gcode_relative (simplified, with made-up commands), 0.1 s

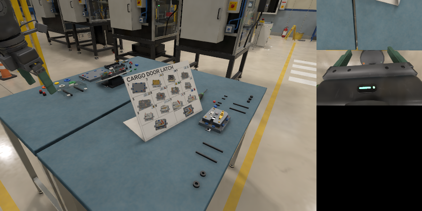R 434 8 317, 24 0 -97, 0 -100 0, 110. Base. Camera 197 -567 553, 73 44 -52, 53 -85 2

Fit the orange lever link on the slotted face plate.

G91 G1 X-0.6 Y-0.3 Z0.2
M100 (base) 4.5 8.8 -0.8
